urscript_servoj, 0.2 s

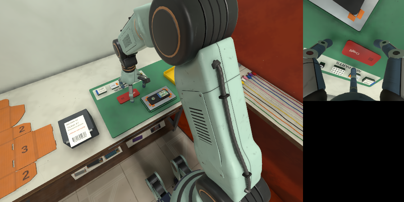R joints 0 22 96 0 50 -89, 492 3 836, 0 0 -100, 0 100 0, 111, tips 0 -65 147, 54 31 146, -54 32 147. Torso joints 144. Base. Camera 46 171 1384, 50 -32 -81, -53 -84 0
servoj([-0.0079, 0.3875, 1.6784, -0.0062, 0.8730, -1.5590])
rq_move(56)
set_thumb([0.000, -0.065, 0.147])
set_index([0.054, 0.031, 0.146])
set_middle([-0.054, 0.032, 0.147])
set_torso([0.144])
set_base([0.000, 0.000, 0.0000])

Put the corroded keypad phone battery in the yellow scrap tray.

servoj([0.0009, 0.3618, 1.6768, -0.0035, 0.9015, -1.5693])
rq_move(86)
set_thumb([0.000, -0.060, 0.147])
set_index([0.043, 0.025, 0.146])
set_middle([-0.044, 0.026, 0.147])
